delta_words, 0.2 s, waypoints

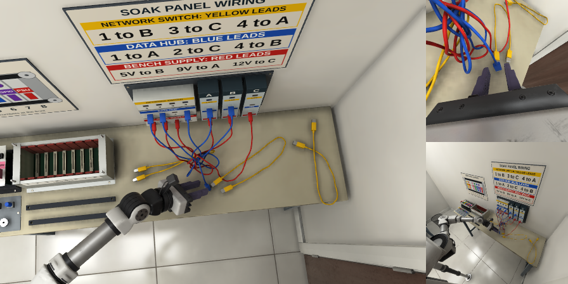R -36 1147 151, 75 58 31, 62 -46 -64, 31. Base. Camera 1189, 0 97 25, 100 0 0

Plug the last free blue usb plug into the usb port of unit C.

R right 16 down 12 away 8 tipaway 1 B500500500
